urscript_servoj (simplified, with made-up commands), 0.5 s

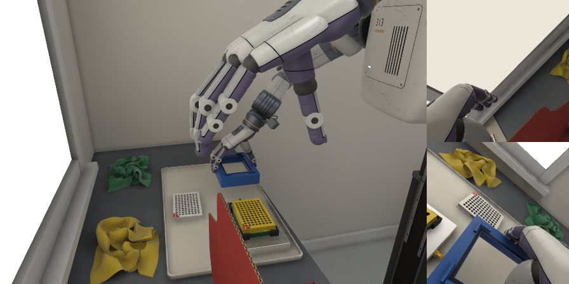R joints 36 56 -72 122 18 -62 64, 443 -184 89, -1 0 -100, 98 19 -1, 96, tips 15 -18 120, 21 113 119, 4 112 122, -13 112 119, -28 105 102. L joints 36 70 -4 121 70 -96 31, 470 381 421, 0 0 -100, -100 0 0, 96, tips 15 12 123, 21 -106 124, 4 -106 125, -12 -107 122, -28 -104 102. Torso joints 806. Base. Camera 524 668 535, -2 -92 -39, -100 2 -1
right: servoj([0.6208, 0.9778, -1.2516, 2.1346, 0.3130, -1.0775, 1.1154])
right: rq_move(0)
right: set_thumb([0.015, -0.018, 0.120])
right: set_index([0.021, 0.113, 0.119])
right: set_middle([0.004, 0.112, 0.122])
right: set_ring([-0.013, 0.112, 0.119])
right: set_little([-0.028, 0.105, 0.102])
left: servoj([0.6345, 1.2229, -0.0777, 2.1177, 1.2272, -1.6767, 0.5405])
left: rq_move(0)
left: set_thumb([0.015, 0.012, 0.123])
left: set_index([0.021, -0.106, 0.124])
left: set_middle([0.004, -0.106, 0.125])
left: set_ring([-0.012, -0.107, 0.122])
left: set_little([-0.028, -0.104, 0.102])
set_torso([0.806])
set_base([0.000, 0.000, 0.0000])

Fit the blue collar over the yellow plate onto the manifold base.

right: servoj([0.6397, 0.6243, -1.3285, 2.1110, 0.1776, -1.3860, 1.2170])
right: set_thumb([0.011, 0.002, 0.124])
right: set_index([0.021, 0.098, 0.124])
right: set_middle([0.004, 0.103, 0.124])
right: set_ring([-0.012, 0.104, 0.121])
right: set_little([-0.028, 0.105, 0.103])
left: servoj([0.6359, 1.2234, -0.0770, 2.1166, 1.2291, -1.6773, 0.5398])
set_base([0.000, 0.000, 0.0002])
